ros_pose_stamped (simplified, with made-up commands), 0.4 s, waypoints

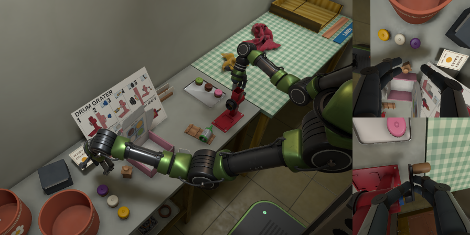R 595 -284 128, -10 -18 -98, 2 -98 18, 1, tips 0 -8 144, 12 11 147, -12 10 147. L 690 530 210, 0 0 -100, 99 15 0, 38, tips 0 28 146, 12 -27 146, -12 -27 147. Base. Camera 72 757 1232, 44 -46 -77, -72 -69 1
right_pose: {position: {x: 0.5949, y: -0.2839, z: 0.1280}, orientation: {x: 0.994, y: 0.006, z: -0.050, w: 0.092}}
right_gripper: {position: 0.0013}
right_thumb: {thumb_x: 0.0000, thumb_y: -0.0079, thumb_z: 0.1438}
right_index: {index_x: 0.0115, index_y: 0.0106, index_z: 0.1469}
right_middle: {middle_x: -0.0115, middle_y: 0.0105, middle_z: 0.1469}
left_pose: {position: {x: 0.6903, y: 0.5304, z: 0.2099}, orientation: {x: -0.650, y: -0.760, z: 0.000, w: 0.002}}
left_gripper: {position: 0.0381}
left_thumb: {thumb_x: 0.0000, thumb_y: 0.0282, thumb_z: 0.1455}
left_index: {index_x: 0.0115, index_y: -0.0271, index_z: 0.1464}
left_middle: {middle_x: -0.0115, middle_y: -0.0269, middle_z: 0.1465}
base: {forward: 0.0000, left: 0.0000, turn_left: 0.000}

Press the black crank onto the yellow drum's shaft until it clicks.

right_pose: {position: {x: 0.5949, y: -0.2839, z: 0.1276}, orientation: {x: 0.995, y: 0.006, z: -0.050, w: 0.092}}
right_gripper: {position: 0.0130}
right_thumb: {thumb_x: 0.0000, thumb_y: -0.0151, thumb_z: 0.1440}
right_index: {index_x: 0.0115, index_y: 0.0169, index_z: 0.1461}
right_middle: {middle_x: -0.0115, middle_y: 0.0176, middle_z: 0.1461}
left_pose: {position: {x: 0.6903, y: 0.5304, z: 0.2098}, orientation: {x: -0.650, y: -0.760, z: 0.000, w: 0.002}}
left_gripper: {position: 0.0380}
left_thumb: {thumb_x: 0.0000, thumb_y: 0.0277, thumb_z: 0.1448}
left_index: {index_x: 0.0115, index_y: -0.0274, index_z: 0.1464}
left_middle: {middle_x: -0.0115, middle_y: -0.0270, middle_z: 0.1462}
base: {forward: 0.0000, left: 0.0001, turn_left: 0.000}
